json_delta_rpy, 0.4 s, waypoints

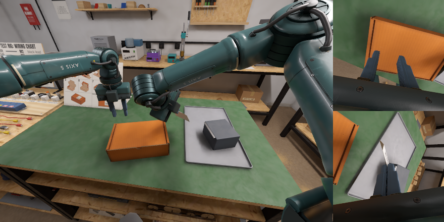R 493 -153 194, 47 -55 -69, 42 -55 72, 0. L 556 63 172, -1 0 -100, -10 -100 0, 34. Base. Camera 115 -21 471, 79 -20 -58, -24 -97 0

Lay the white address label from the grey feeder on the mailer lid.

{"right": {"position": {"x": 1.3, "y": 73.5, "z": -19.0}, "rotation": {"roll": -5.7, "pitch": -6.4, "yaw": 25.6}}, "left": {"position": {"x": -0.5, "y": 0.2, "z": -0.4}, "rotation": {"roll": -0.1, "pitch": -0.3, "yaw": 0.9}}, "base": {"forward": 0.0, "left": -0.1, "turn_left": 0.0}}
